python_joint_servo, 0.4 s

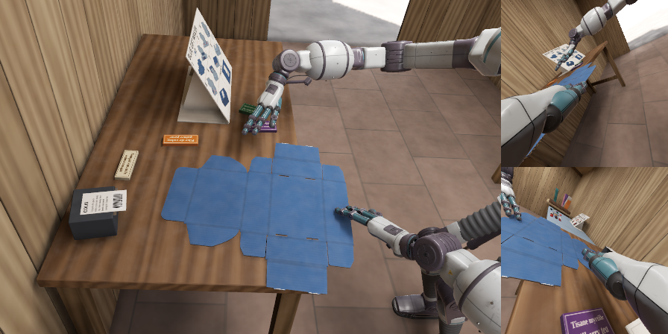R joints 65 55 -37 86 104 -56 -56, 771 -338 809, 14 24 -96, 49 82 28, 36, tips 72 128 92, 38 179 118, 7 190 126. L joints 52 66 -61 133 36 -31 17, 480 116 739, 14 -20 -97, -57 79 -24, 35, tips 72 -128 92, 38 -177 120, 6 -190 125. Torso joints 412. Base. Camera 900 818 1673, -6 -74 -67, -100 2 7
right.servo_j([1.129, 0.961, -0.640, 1.497, 1.810, -0.974, -0.970])
right.gripper.move(0.036)
right.move_thumb(0.072, 0.128, 0.092)
right.move_index(0.038, 0.179, 0.118)
right.move_middle(0.007, 0.190, 0.126)
left.servo_j([0.907, 1.154, -1.063, 2.319, 0.625, -0.549, 0.293])
left.gripper.move(0.035)
left.move_thumb(0.072, -0.128, 0.092)
left.move_index(0.038, -0.177, 0.120)
left.move_middle(0.006, -0.190, 0.125)
torso.move(0.412)
base.move(0.000, 0.000, 0.000)

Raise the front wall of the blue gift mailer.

right.servo_j([1.194, 0.830, -0.661, 1.272, 1.834, -1.044, -1.155])
right.gripper.move(0.035)
right.move_index(0.038, 0.178, 0.119)
right.move_middle(0.006, 0.189, 0.126)
left.servo_j([0.880, 1.133, -1.072, 2.279, 0.597, -0.521, 0.282])
left.move_index(0.037, -0.177, 0.120)
left.move_middle(0.006, -0.189, 0.126)
